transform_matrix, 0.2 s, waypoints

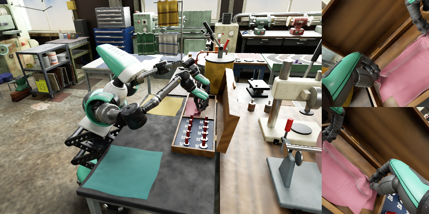R 671 -108 55, 0 0 -100, 100 9 0, 0, tips 14 37 125, 23 50 125, 7 52 126, -10 42 56, -22 42 51. L 685 75 52, -1 1 -100, -97 25 1, 0, tips 16 -48 121, 23 -57 126, 5 -53 124, -10 -43 56, -22 -42 51. Base. Camera 633 -1125 606, -16 87 -47, 99 16 -3
right matrix: -0.094 0.996 0.003 0.671 0.996 0.094 0.005 -0.108 0.005 0.003 -1.000 0.055; gripper: 0.000; thumb: 0.014 0.037 0.125; index: 0.023 0.050 0.125; middle: 0.007 0.052 0.126; ring: -0.010 0.042 0.056; little: -0.022 0.042 0.051
left matrix: -0.248 -0.969 -0.007 0.685 -0.969 0.248 0.007 0.075 -0.005 0.008 -1.000 0.052; gripper: 0.000; thumb: 0.016 -0.048 0.121; index: 0.023 -0.057 0.126; middle: 0.005 -0.053 0.124; ring: -0.010 -0.043 0.056; little: -0.022 -0.042 0.051
base: 0.000 0.000 0.000

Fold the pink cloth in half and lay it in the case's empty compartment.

right matrix: -0.095 0.996 0.002 0.675 0.996 0.094 0.004 -0.108 0.004 0.003 -1.000 0.048; thumb: 0.021 0.081 0.100; index: 0.018 0.030 0.115; middle: 0.004 0.029 0.113; ring: -0.011 0.043 0.056; little: -0.021 0.042 0.051
left matrix: -0.248 -0.969 -0.006 0.693 -0.969 0.248 0.007 0.074 -0.005 0.008 -1.000 0.047; thumb: 0.020 -0.077 0.103; index: 0.019 -0.034 0.115; middle: 0.005 -0.037 0.114; little: -0.021 -0.042 0.051
